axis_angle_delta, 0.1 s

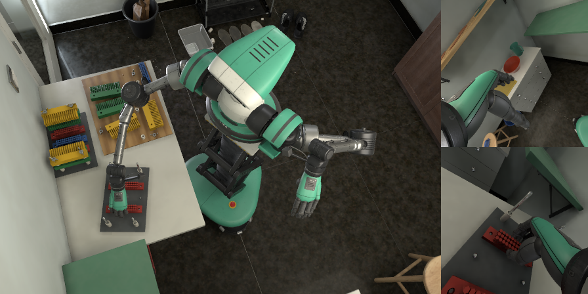R 579 -148 43, 2 0 -100, 72 70 2, 24, tips 15 26 124, 21 66 126, 4 66 125, -12 65 122, -28 62 110. L 197 401 482, 1 0 -100, -87 -50 -1, 96, tips 15 12 123, 21 -106 124, 4 -106 125, -13 -107 122, -28 -104 102. Base. Camera 727 388 1766, -35 -22 -91, -65 75 7

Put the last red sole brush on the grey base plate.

right position: 0.0 -0.1 -0.2; rotation: -0.35 0.63 0.69 0.1; gripper: 2.6; thumb: 0.0 0.0 0.0; index: 0.0 0.2 0.0; middle: 0.0 0.2 0.0; ring: 0.0 0.2 0.0; little: 0.0 0.2 0.0
left position: 0.0 0.0 0.0
base: 0.0 0.0 0.0
